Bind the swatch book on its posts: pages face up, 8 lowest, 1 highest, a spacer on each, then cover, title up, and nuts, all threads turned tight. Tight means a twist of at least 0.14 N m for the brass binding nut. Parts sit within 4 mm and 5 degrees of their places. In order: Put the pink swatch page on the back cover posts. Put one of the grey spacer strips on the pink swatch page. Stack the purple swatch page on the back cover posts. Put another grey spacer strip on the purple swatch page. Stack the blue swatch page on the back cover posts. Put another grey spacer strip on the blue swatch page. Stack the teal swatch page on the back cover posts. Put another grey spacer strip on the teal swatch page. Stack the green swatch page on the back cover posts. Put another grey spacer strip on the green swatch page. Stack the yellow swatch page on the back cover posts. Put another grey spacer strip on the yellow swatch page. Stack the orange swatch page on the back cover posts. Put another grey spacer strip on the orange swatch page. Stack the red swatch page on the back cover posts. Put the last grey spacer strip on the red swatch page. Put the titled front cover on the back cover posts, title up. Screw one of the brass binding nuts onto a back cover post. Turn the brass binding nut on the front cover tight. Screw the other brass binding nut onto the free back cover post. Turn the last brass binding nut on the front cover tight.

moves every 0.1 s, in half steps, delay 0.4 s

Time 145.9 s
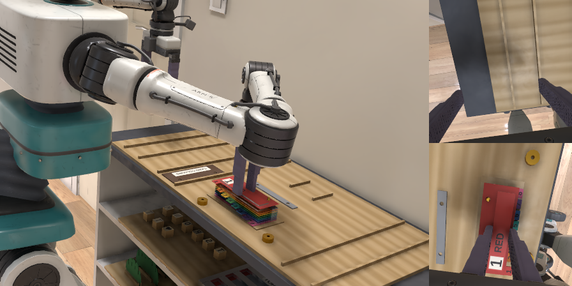C520 R532636538501600501419501441027e530574463 L471614634500600500559500419128e405553669

R500500500500500500510
R500500500500500500508
hold
hold
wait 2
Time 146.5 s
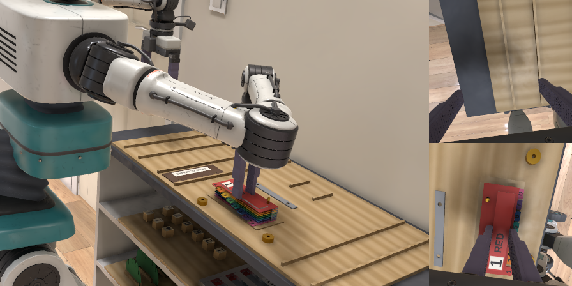C520 R532637538501600501419501441027e530575463 L471614634500600500559500419128e405553669

hold
R499492502
R501482502
R516474517
R533472538
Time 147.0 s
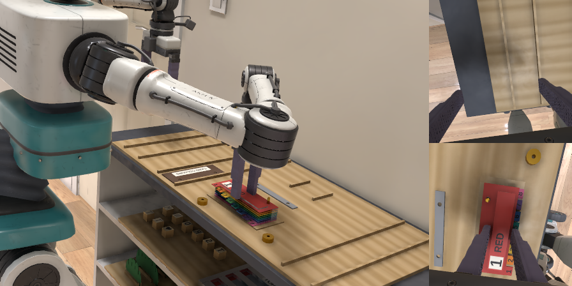C520 R532637538501600501419501441035e530575463 L471614634500600500559500419128e405553669

R552490561e526498567
R570518579499498502500
R570534579
R561540568
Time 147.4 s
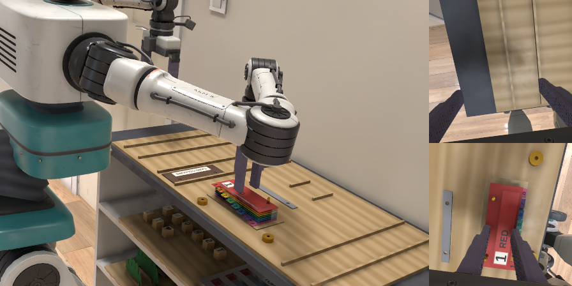C520 R534633541501600501419501441035e531574464 L471614634500600500559500419128e405553669

R542532544
R522518520
R507508506
hold
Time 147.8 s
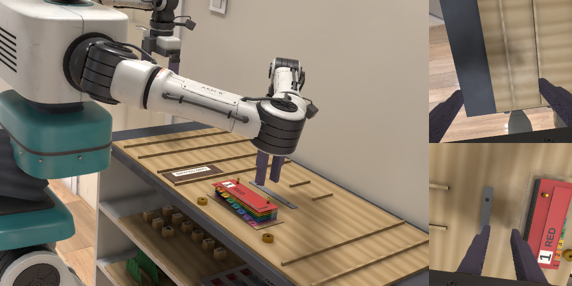C520 R548637557499600500420499440035e536576481 L471614634500600500559500419128e405553669

hold
hold
hold
R500510500
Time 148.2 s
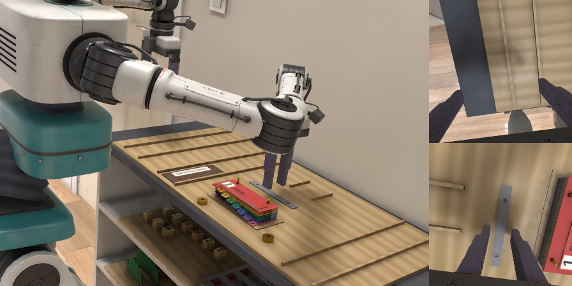C520 R552640561500600500420500440035e536578488 L471614634500600500559500419128e405553669

R500518500
R500524500
R500524500
R500518500
R500510500
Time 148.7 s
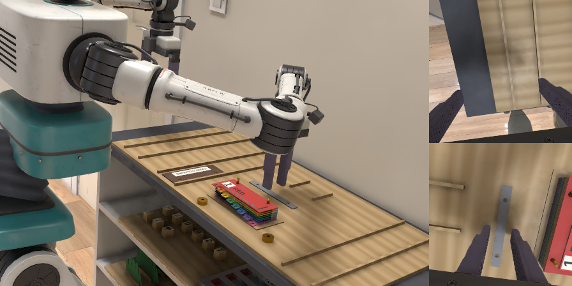C520 R552641561500600501420500440035e536578488 L471614634500600500559500419128e405553669

hold
hold
hold
R500500500500500500477
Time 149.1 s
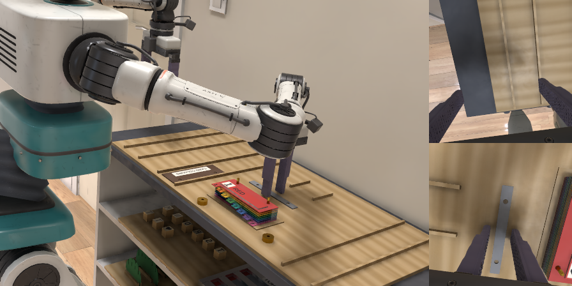C520 R552646561500600500420500440035e536580488 L471614634500600500559500419128e405553669

hold
hold
hold
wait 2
R500494500500500500492
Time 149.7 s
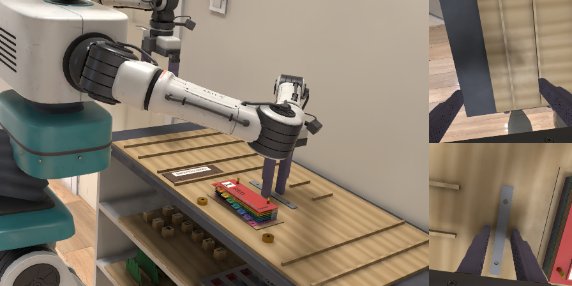C520 R552646561500600501420500440029e536580488 L471614634500600500559500419128e405553669

R500482500
R496462493
R488440484
R472436464
R453450436e492472438
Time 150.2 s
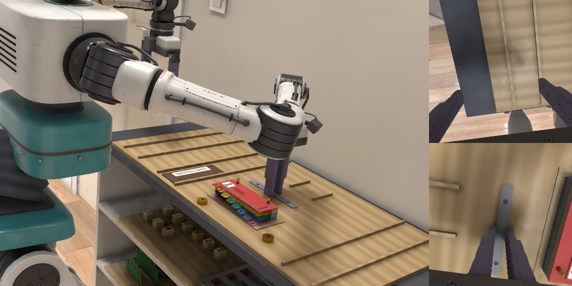C520 R552645561500600500420500440017e536580488 L471614634500600500559500419128e405553669

R443474425
R446498430
R462510450
R480510476
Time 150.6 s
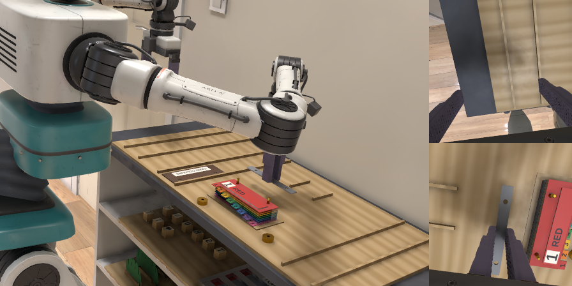C520 R547634556501600501420501440017e536576483 L471614634500600500559500419128e405553669

R494504492499502502500
R499502498
hold
hold
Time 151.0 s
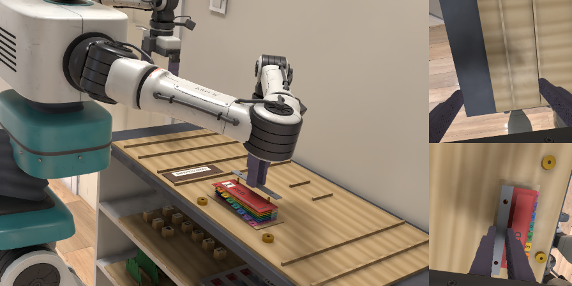C520 R538633543500600501420501440017e532574468 L471614634500600500559500419128e405552669

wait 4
R499500502
R497500503498500499500
R498504501
R500508500
R500510500
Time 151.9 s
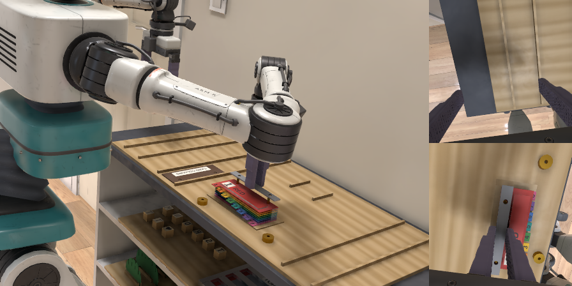C520 R537633542500600501419500441017e532574467 L471614634500600500559500419128e405552669

R500512500
R500512500
R500510500
R500506500
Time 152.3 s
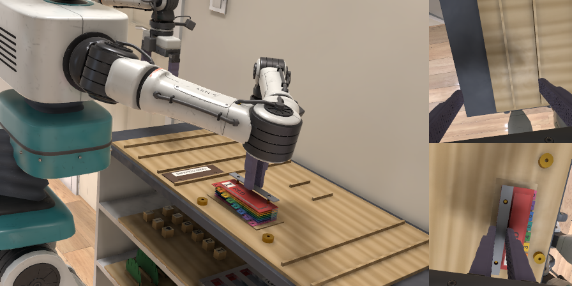C520 R537634542500600500419500441017e532574468 L471614634500600500559500419128e405552669

hold
hold
R500500500500500500510
R500500500500500500508
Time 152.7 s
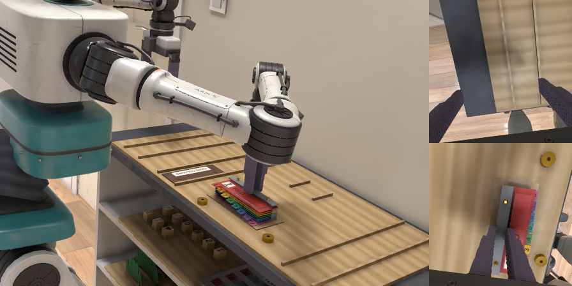C520 R537637542500600500419500441017e532575468 L471614634500600500559500419128e405552669

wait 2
R500498500
R497490503500504500500
R494480509500510500500
R479474525500530500500
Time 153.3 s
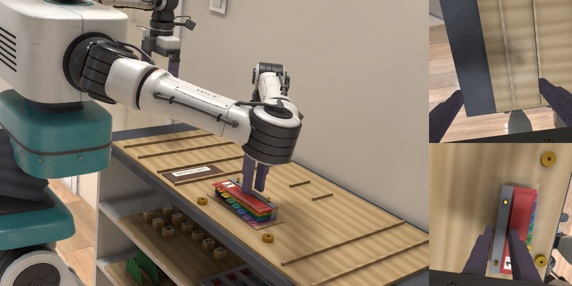C520 R537637542500600500419500441026e532575468 L471614634500600500559500419128e405552669

R461472545500552500500
R444482562500570500500
R435494572500584500500e518508579
R432502577500590500500e514510587
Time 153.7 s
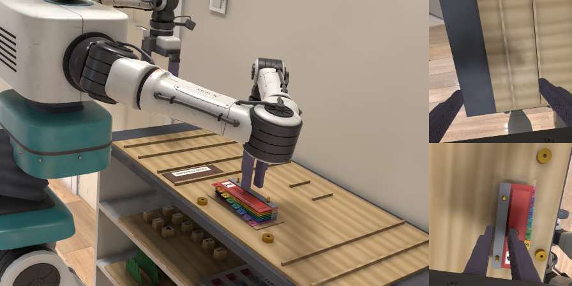C520 R536634544500600500415500447025e532575469 L471614634500600500559500419128e405552669

R432506575500590500500e508512595
R432518575502590501500
R434530576502590501500
R441536567501580502500
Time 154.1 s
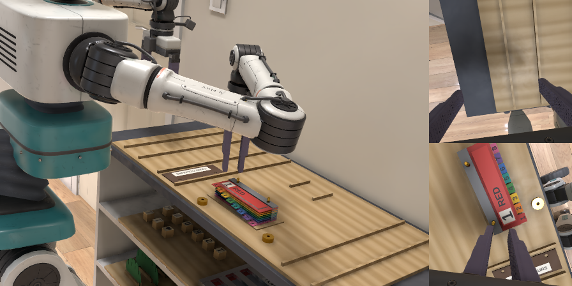C520 R523631558501600500400501500025e536576482 L471614634500600500559500419128e405552669

R452538555501566502500
R470528533502542501500
R488514515502520501500
R497506503
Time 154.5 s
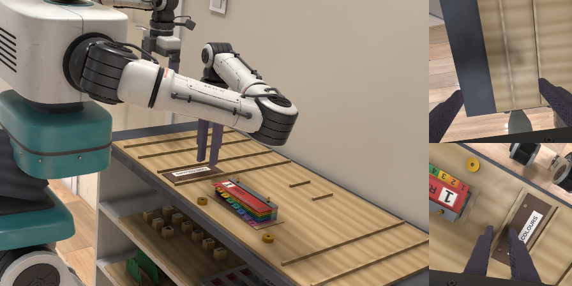C520 R508635574501600500421501562025e536580504 L471614634500600500559500419128e405553669

hold
R500500500
hold
hold
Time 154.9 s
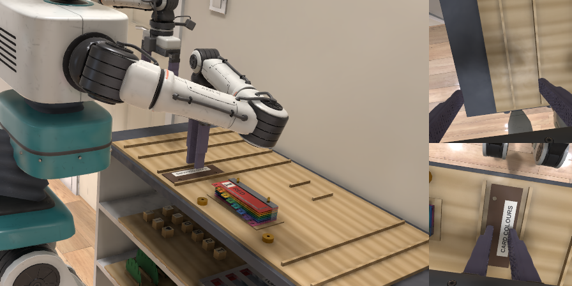C520 R503640581500600500441500581025e533585513 L471614634500600500559500419128e405553669

R500500500500500500475
hold
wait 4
R503500503
R511500507
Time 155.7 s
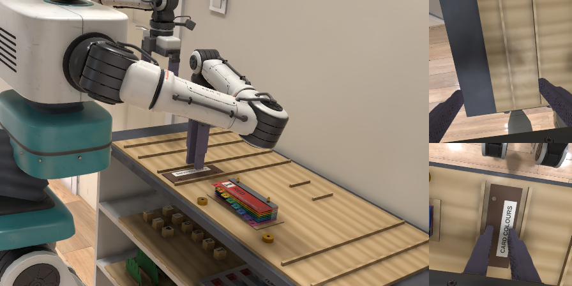C520 R503641581500600500441500581017e533585513 L471614634500600500559500419128e405553669

R519500513
R528502520
R533502525
R535500526
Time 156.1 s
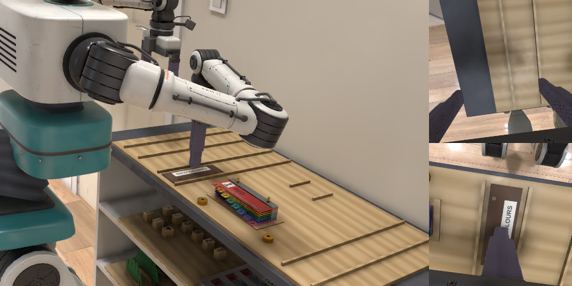C520 R503641581500600500441500581000e533585513 L471614634500600500559500419128e405553669

R535500526
R535502526
R535504526
R535510524
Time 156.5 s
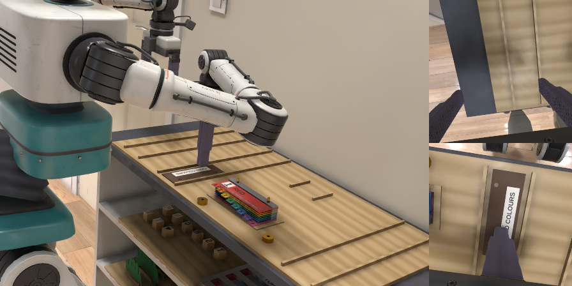C520 R508641585500600500441500581000e533585515 L471614634500600500559500419128e405553669

R532516521
R524520519
R515520512
R507514504
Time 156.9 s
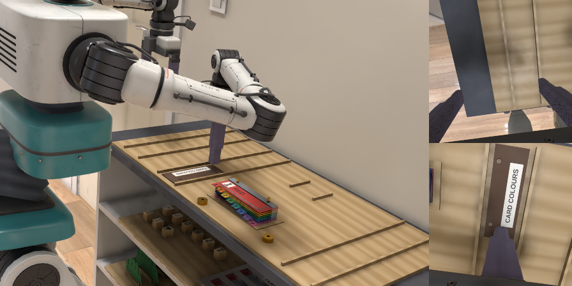C520 R516641591499600500441500581000e532584518 L471614634500600500559500419128e405553669

R502508501
hold
R496500499
R491500494e503494497
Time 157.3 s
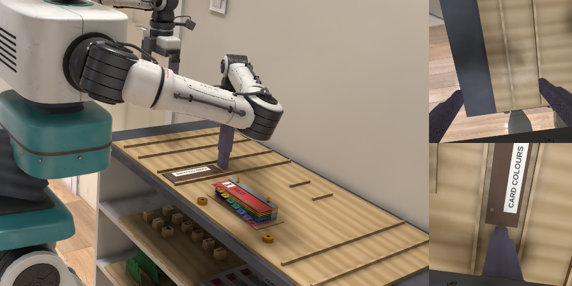C520 R522645595500600500441500581000e531584520 L471614634500600500559500419128e405553669

R485500488
R477500484
R472500480
R471500478
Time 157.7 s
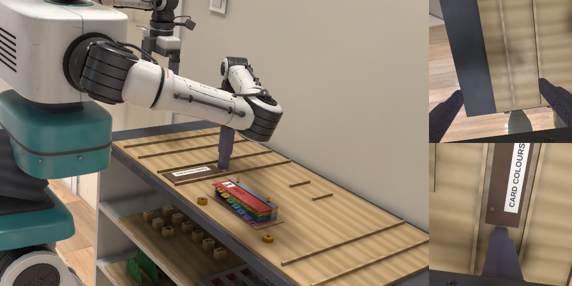C520 R522646595500600500441500581000e531585520 L471614634500600500559500419128e405553669

R471500478
R473500478
R474500483
R479500486
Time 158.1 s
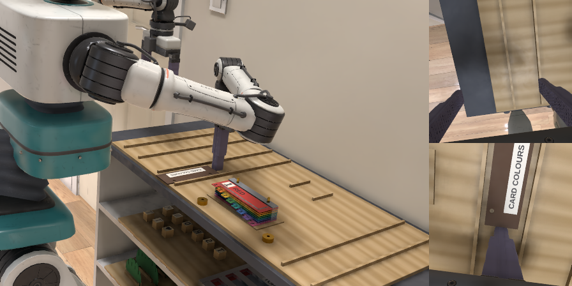C520 R517646591500600500441500581000e532585518 L471614634500600500559500419128e405553669

R488500491
R495500495
R499492498
R500478500
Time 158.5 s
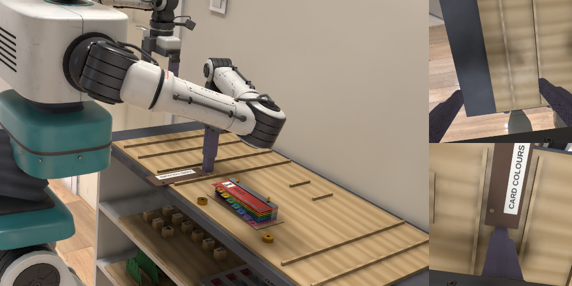C520 R511646587500600501441499581000e532586515 L471614634500600500559500419128e405553669

R499472502
hold
R500496500
hold
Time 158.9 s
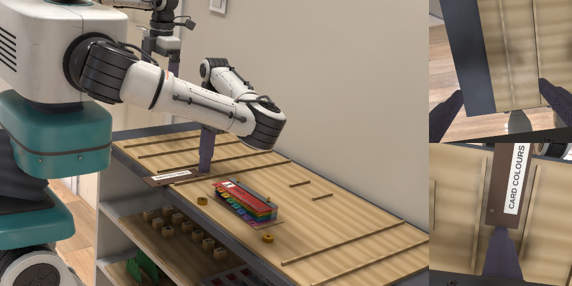C520 R509646585500600500441500581000e532587514 L471614634500600500559500419128e405553669

hold
R493490494500500500540
R479476484500500500540
R453456467500500500540e508474494
R427450447500500500540e513454489
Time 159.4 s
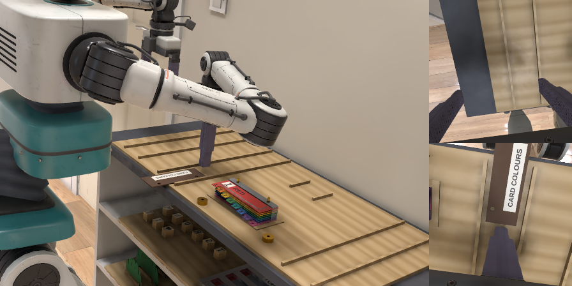C520 R509642585500600500441500581000e533585515 L471614634500600500559500419128e405552669

R412478435498500499537
R408512432e501498496
R422530444e500500500
R444536460e500504500
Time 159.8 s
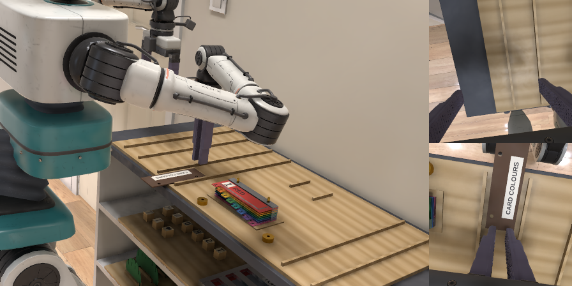C520 R504637582500600501441499581027e534582513 L471614634500600500559500419128e405552669

R469528477
R489514493
R498506499
hold
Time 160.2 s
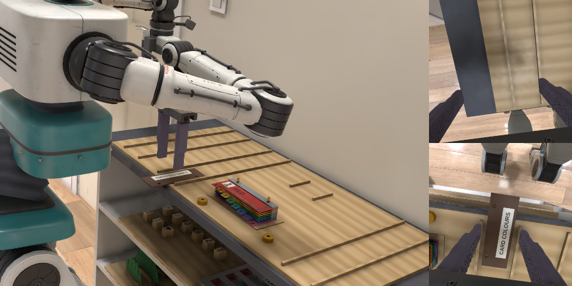C520 R486636568501600500441500581064e535579512 L471614634500600500559500419128e405552669

hold
hold
hold
R500510500
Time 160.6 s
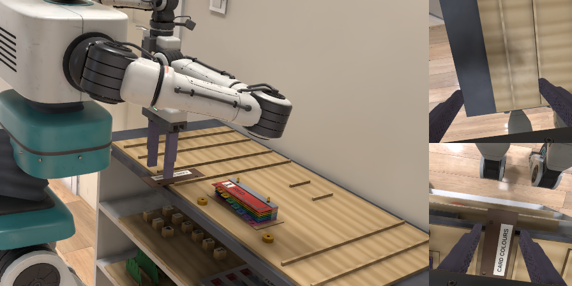C520 R482640565500600500441500581064e534580512 L471614634500600500559500419128e405552669

R501518498
R501522498
R498522499
R498518499
R500510500
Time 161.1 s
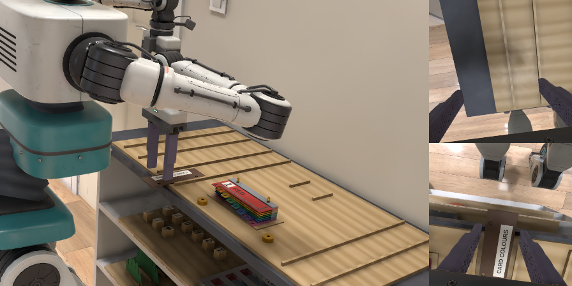C520 R482642565500600500441500581064e534581512 L471614634500600500559500419128e405552669

R500504500
hold
hold
hold
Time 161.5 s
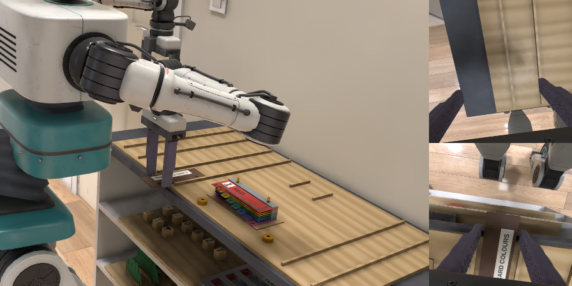C520 R481646565500600500441500581064e534583511 L471614634500600500559500419128e405552669

R500500500500500500486
hold
hold
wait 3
R500494500500500500492
